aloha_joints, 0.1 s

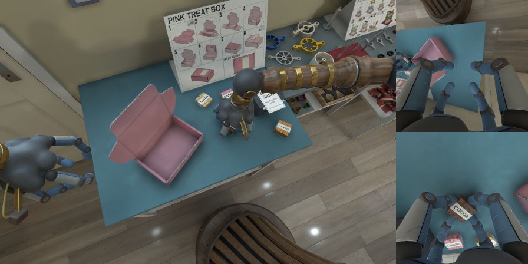R joints 72 58 -112 114 51 -86 39, 523 -289 20, 0 0 -100, 98 19 0, 50, tips 0 -34 179, 33 0 178, 0 36 179, -37 0 178. L joints 47 84 -99 92 101 -76 -30, 690 200 217, -15 -27 -95, -33 92 -21, 63, tips 0 41 179, 41 0 179, 0 -42 179, -42 0 179. Torso joints 457. Base. Camera 388 53 763, 26 -28 -93, -71 -71 2
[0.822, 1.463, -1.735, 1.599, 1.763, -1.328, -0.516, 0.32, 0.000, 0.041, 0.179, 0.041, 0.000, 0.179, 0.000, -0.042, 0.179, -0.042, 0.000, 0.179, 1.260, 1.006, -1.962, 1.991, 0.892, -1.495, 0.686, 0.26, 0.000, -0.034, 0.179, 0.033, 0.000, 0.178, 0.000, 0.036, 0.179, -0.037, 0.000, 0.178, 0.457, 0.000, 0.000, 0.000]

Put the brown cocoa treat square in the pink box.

[0.822, 1.462, -1.736, 1.598, 1.762, -1.327, -0.516, 0.32, 0.000, 0.042, 0.179, 0.041, 0.000, 0.179, 0.000, -0.042, 0.179, -0.042, 0.000, 0.179, 1.259, 1.011, -1.961, 1.995, 0.896, -1.495, 0.690, 0.18, 0.000, -0.026, 0.176, 0.021, 0.000, 0.174, 0.000, 0.024, 0.174, -0.027, 0.000, 0.174, 0.457, 0.000, 0.000, 0.000]
